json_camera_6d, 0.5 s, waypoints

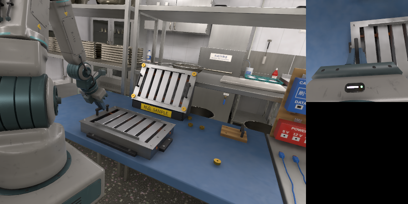R -244 23 826, 16 64 75, 89 24 -39, 11. Base. Camera 1221, 11 -94 -32
{"arm": {"position": [-0.244, 0.023, 0.826], "rotation": [0.426, -0.733, 0.531, 0.891, 0.235, -0.390], "gripper": 0.011}, "base": [0.000, 0.000, 0.000]}

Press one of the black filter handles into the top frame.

{"arm": {"position": [-0.245, 0.034, 0.830], "rotation": [0.426, -0.733, 0.531, 0.890, 0.236, -0.390], "gripper": 0.000}, "base": [0.000, 0.000, 0.000]}
